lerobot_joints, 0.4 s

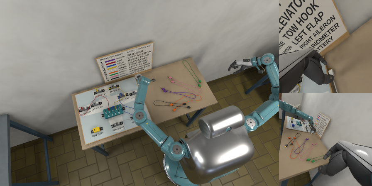R joints 101 81 -62 90 124 -81 -22, 471 -390 243, -4 31 -95, 75 64 18, 15, tips 15 26 124, 15 68 125, 6 44 74. L joints 95 30 -85 62 58 -62 47, 724 250 36, 0 0 -100, -99 -16 0, 25, tips 15 -19 124, 15 -75 126, 7 -44 74. Torso joints 226. Base. Camera 29 470 1356, 41 -13 -90, -33 -94 -2
{"right_j1.pos": 101.5, "right_j2.pos": 81.4, "right_j3.pos": -62.4, "right_j4.pos": 90.0, "right_j5.pos": 124.4, "right_j6.pos": -81.3, "right_j7.pos": -21.7, "right_grip.pos": 15, "right_thumb_x.pos": 15.1, "right_thumb_y.pos": 26.0, "right_thumb_z.pos": 124.2, "right_index_x.pos": 15.2, "right_index_y.pos": 67.9, "right_index_z.pos": 125.1, "right_middle_x.pos": 6.3, "right_middle_y.pos": 43.7, "right_middle_z.pos": 74.1, "left_j1.pos": 95.3, "left_j2.pos": 30.3, "left_j3.pos": -84.7, "left_j4.pos": 61.6, "left_j5.pos": 58.3, "left_j6.pos": -61.9, "left_j7.pos": 46.8, "left_grip.pos": 26, "left_thumb_x.pos": 14.8, "left_thumb_y.pos": -19.1, "left_thumb_z.pos": 124.5, "left_index_x.pos": 15.4, "left_index_y.pos": -74.6, "left_index_z.pos": 125.6, "left_middle_x.pos": 6.5, "left_middle_y.pos": -43.9, "left_middle_z.pos": 74.5, "t1.pos": 226.4, "forward.pos": 0.0, "left.pos": 0.0, "turn_left.pos": 0.0}

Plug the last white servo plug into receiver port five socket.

{"right_j1.pos": 101.5, "right_j2.pos": 81.4, "right_j3.pos": -62.4, "right_j4.pos": 90.0, "right_j5.pos": 124.4, "right_j6.pos": -81.3, "right_j7.pos": -21.7, "right_grip.pos": 15, "right_thumb_x.pos": 15.3, "right_thumb_y.pos": 25.8, "right_thumb_z.pos": 123.7, "right_index_x.pos": 15.2, "right_index_y.pos": 67.3, "right_index_z.pos": 125.1, "right_middle_x.pos": 6.3, "right_middle_y.pos": 44.0, "right_middle_z.pos": 74.1, "left_j1.pos": 94.3, "left_j2.pos": 30.4, "left_j3.pos": -84.8, "left_j4.pos": 61.8, "left_j5.pos": 57.5, "left_j6.pos": -61.1, "left_j7.pos": 47.4, "left_grip.pos": 26, "left_thumb_x.pos": 15.0, "left_thumb_y.pos": -18.8, "left_thumb_z.pos": 124.5, "left_index_x.pos": 15.4, "left_index_y.pos": -74.7, "left_index_z.pos": 125.6, "left_middle_x.pos": 6.5, "left_middle_y.pos": -43.5, "left_middle_z.pos": 74.0, "t1.pos": 226.4, "forward.pos": 0.0, "left.pos": 0.0, "turn_left.pos": 0.0}
